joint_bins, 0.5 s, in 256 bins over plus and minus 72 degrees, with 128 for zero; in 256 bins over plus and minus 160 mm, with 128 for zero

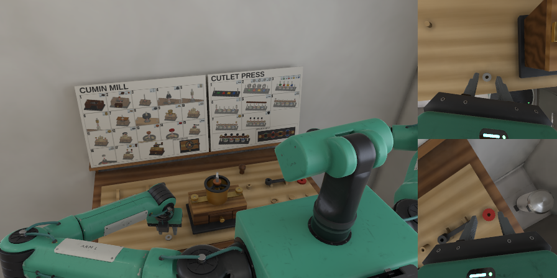R joints 103 55 -117 107 -109 68 82, 623 -338 80, 31 -14 -94, -41 -91 0, 49. L joints 85 65 -101 129 -113 70 50, 479 271 50, 24 -8 -97, -30 -95 0, 40. Torso joints 647. Camera -290 343 932, 80 -23 -55, -27 -96 0

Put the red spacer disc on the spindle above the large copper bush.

125 128 128 127 126 126 129 113 128 128 128 128 128 128 128 92 128
